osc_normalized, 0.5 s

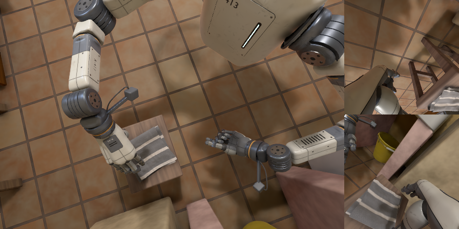R 519 -41 417, 5 6 -100, 41 91 7, 96, tips 15 -12 123, 21 102 126, 4 105 125, -13 103 122, -28 102 104. L 350 148 323, 37 -91 -17, 22 -9 97, 72, tips 15 12 123, 15 -105 124, 6 -44 75, -10 -40 66, -21 -39 59. Camera 431 51 977, -12 -10 -99, -60 80 -1

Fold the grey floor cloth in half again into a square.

[-0.467, -0.360, 0.233, 0.181, -0.139, 0.035, -1.00, 0.000, 0.000, 0.000, 0.000, 0.010, -0.006, 0.000, 0.000, 0.000, 0.000, 0.010, -0.002, 0.000, 0.000, 0.000, -0.029, 0.011, 0.025, 0.000, 0.000, 0.000, -0.50, 0.000, 0.000, 0.000, 0.000, 0.000, 0.000, 0.000, 0.000, 0.000, 0.000, 0.000, 0.000, 0.000, 0.000, 0.000]
